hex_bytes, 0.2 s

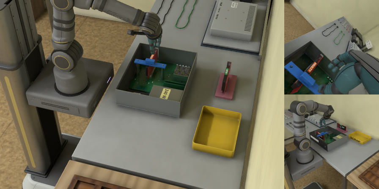R 36 1030 1363, -1 100 0, 32 1 95, 42, tips 12 12 105, 18 67 106, 3 67 105. Base. Camera 1201, -1 69 73, 100 1 0

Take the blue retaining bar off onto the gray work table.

8018068088008008007B4800800800800800800800800800800800800
